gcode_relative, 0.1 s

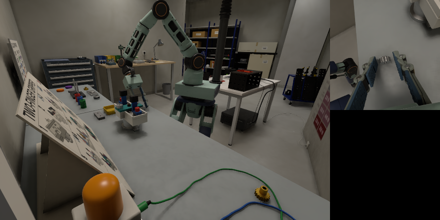R 388 -177 35, 28 60 -75, 91 -41 0, 40. Base. Camera 1062 319 349, -82 -42 -38, -46 89 1

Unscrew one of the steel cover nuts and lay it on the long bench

G91 G1 X0.3 Y-0.7 Z0.4 A0.7 B-0.3 C0.0 S40.0
